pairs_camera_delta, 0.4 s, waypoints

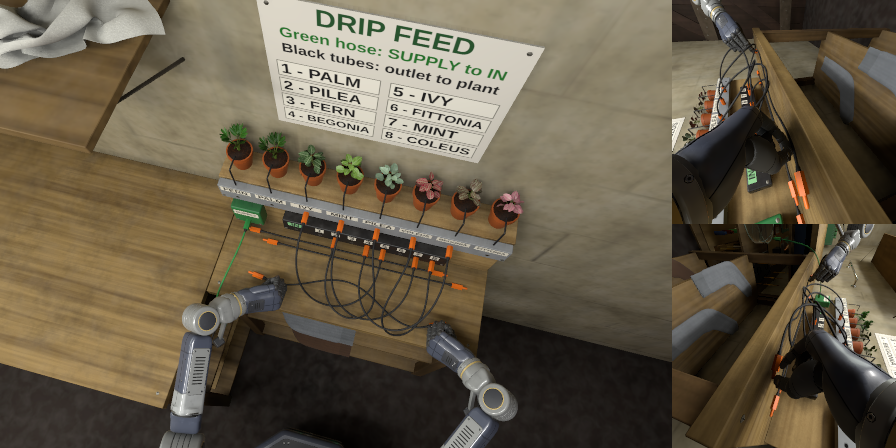R 270 262 1172, 19 -49 85, -97 -23 8, 3, tips 15 35 124, 15 62 126, 6 43 74, -10 40 66, -21 39 60. L -159 153 1221, 19 -48 86, -97 -22 9, 0, tips 15 -42 122, 17 -53 123, 6 -43 71, -10 -40 63, -21 -39 57. Base. Camera 1985, 1 -38 -93

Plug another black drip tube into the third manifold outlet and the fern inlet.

R: position x=+0 y=+23 z=-9 rotation rx=-1.0 ry=-0.1 rz=-0.2 grip=-3 thumb thumb_x=+0 thumb_y=+0 thumb_z=+0 index index_x=+1 index_y=-6 index_z=-1 middle middle_x=+0 middle_y=+0 middle_z=+0 ring ring_x=+0 ring_y=+0 ring_z=+0 little little_x=+0 little_y=+0 little_z=+0 | L: position x=+8 y=+19 z=-12 rotation rx=-0.2 ry=+0.1 rz=+0.1 grip=+1 thumb thumb_x=+0 thumb_y=-2 thumb_z=+0 index index_x=+0 index_y=+2 index_z=+0 middle middle_x=+0 middle_y=+0 middle_z=-5 ring ring_x=+0 ring_y=+0 ring_z=-4 little little_x=+0 little_y=+0 little_z=-3 | base forward=+0 left=+0 turn_left=+0.0
